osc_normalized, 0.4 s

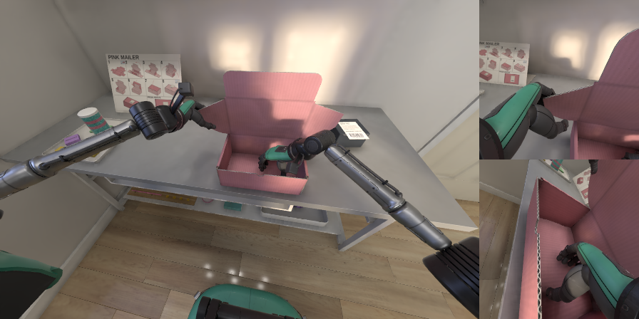R 531 -25 797, 0 1 -100, 50 87 1, 62, tips 15 8 125, 21 85 126, 4 84 125, -13 86 122, -28 88 109. L 586 197 963, 44 -52 -73, -87 -46 -19, 28, tips 15 -25 124, 20 -68 125, 4 -68 126, -13 -75 121, -27 -93 108. Base. Head 10 38. Camera 152 15 1264, 67 14 -73, 17 -98 -3

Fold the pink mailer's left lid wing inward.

[0.000, 0.000, 0.000, 0.000, 0.000, 0.000, -0.28, 0.000, 0.000, 0.000, 0.000, 0.000, 0.000, 0.000, 0.000, 0.000, 0.000, 0.000, 0.000, 0.000, 0.000, 0.000, -0.094, 0.036, -0.091, 0.052, 0.004, -0.362, 0.01, -0.001, 0.049, 0.000, 0.001, -0.032, 0.008, -0.007, -0.084, -0.005, 0.000, -0.048, 0.001, -0.001, -0.037, -0.020, 0.000, 0.000, 0.000, 0.000, 0.000]
